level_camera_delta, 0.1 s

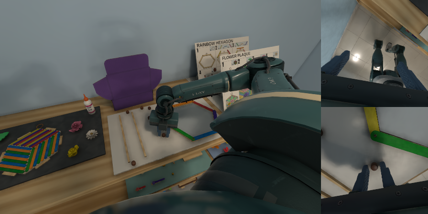R 14 495 369, -1 100 0, 99 0 -16, 26. L -327 192 -44, 0 100 0, 75 0 66, 110. Base. Head -41 42. Camera 524, 0 67 74, 100 0 0

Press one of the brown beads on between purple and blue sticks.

R500500500500500500474 B500500500
